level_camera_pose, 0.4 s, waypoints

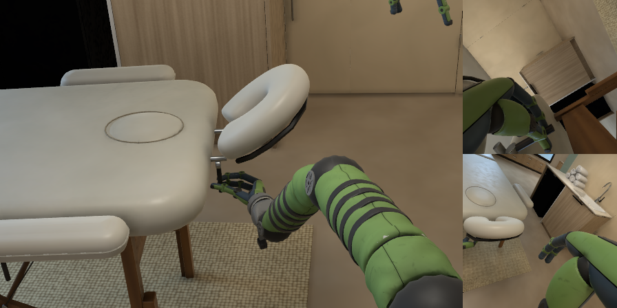R 373 461 1399, 0 100 0, -59 0 81, 118, tips 15 -28 141, 23 110 144, 6 110 144. L -98 888 1449, -84 0 54, -54 0 -84, 7, tips 14 -29 147, 21 -50 143, 5 -52 142. Camera 1483, -4 48 87, 100 8 0
R593615600500600500441500581118t500500500i500500500m500500500 L476722612416500554446500416007t500500500i500500500m500500500

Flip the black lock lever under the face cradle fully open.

L476721610416503555446482418000t503473497i497520490m500509496
